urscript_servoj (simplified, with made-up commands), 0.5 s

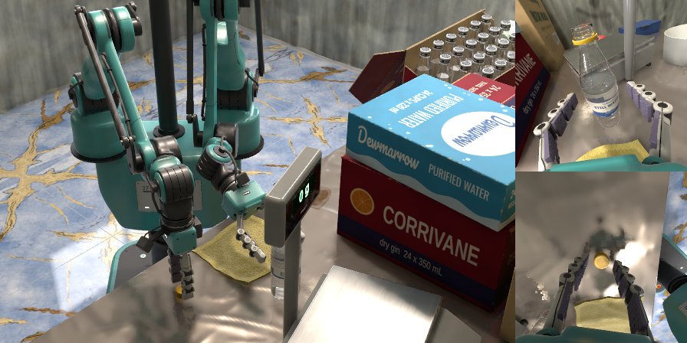R joints -23 42 122 0 90 -92, 602 64 32, 0 0 -100, -91 -42 0, 49. L joints -7 28 163 -62 46 69, 588 275 113, 77 54 -34, 58 -82 0, 93. Torso joints 24. Camera 1856 182 1137, -83 3 -55, 4 100 0
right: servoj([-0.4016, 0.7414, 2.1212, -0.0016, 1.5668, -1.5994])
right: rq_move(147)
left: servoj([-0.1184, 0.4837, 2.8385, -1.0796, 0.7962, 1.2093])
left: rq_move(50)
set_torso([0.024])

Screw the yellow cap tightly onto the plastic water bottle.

right: servoj([-0.4019, 0.7664, 2.1563, -0.0017, 1.5683, -1.5992])
right: rq_move(150)
left: servoj([-0.0564, 0.5334, 2.8018, -1.0471, 0.7423, 1.1651])
left: rq_move(62)
